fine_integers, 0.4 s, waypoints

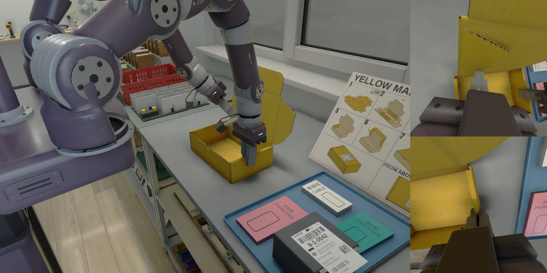R 474 -106 841, 0 0 -100, -2 -100 0, 10. L 560 85 905, 53 -36 -77, -33 -92 21, 0. Base. Camera -6 -657 1323, 46 75 -48, 84 -55 -6
47370,-10594,84091,31396,-365,49,954,56025,8493,90525,26701,-3565,8731,0,0,0,0

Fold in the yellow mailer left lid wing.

47270,-10708,86267,31470,-76,44,3151,50615,6937,90184,27512,-2651,6300,0,1,6,-3
